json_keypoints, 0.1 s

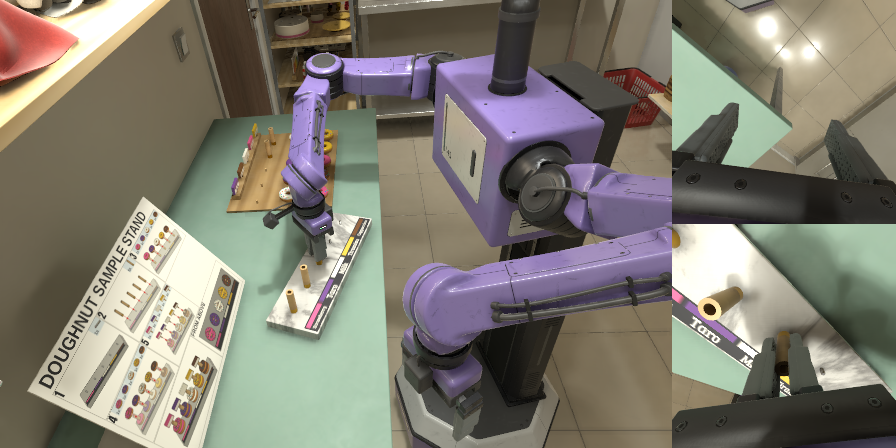R 450 -11 62, 0 0 -100, 40 -92 0, 16. L 334 440 171, 0 0 -100, -34 94 0, 94. Base. Camera 472 741 780, -7 -76 -65, -98 18 -10
{"right": {"points": [449.8, -11.6, 182.0, 442.8, 4.8, 62.0, 457.1, -27.7, 62.0]}, "left": {"points": [334.2, 439.9, 290.9, 314.5, 493.7, 171.0, 353.6, 386.6, 170.8]}, "base": [0.0, 0.0, 0.000]}

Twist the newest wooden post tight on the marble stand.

{"right": {"points": [450.1, -11.5, 181.8, 445.9, 2.7, 61.8, 454.6, -25.4, 61.8]}, "left": {"points": [334.4, 439.8, 290.8, 314.6, 493.6, 171.0, 353.8, 386.6, 170.7]}}
